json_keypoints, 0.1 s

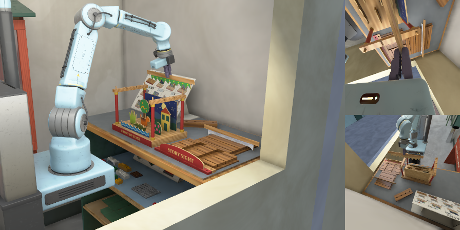R 592 59 328, 25 0 -97, 97 -1 25, 3. Camera -467 -1150 603, 64 71 -28, 75 -67 1
{"arm": {"points": [562.0, 59.6, 444.2, 580.6, 59.6, 325.1, 602.6, 59.3, 330.7]}}

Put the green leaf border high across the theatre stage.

{"arm": {"points": [533.0, 106.0, 450.4, 558.0, 105.5, 332.6, 577.2, 105.3, 338.3]}}
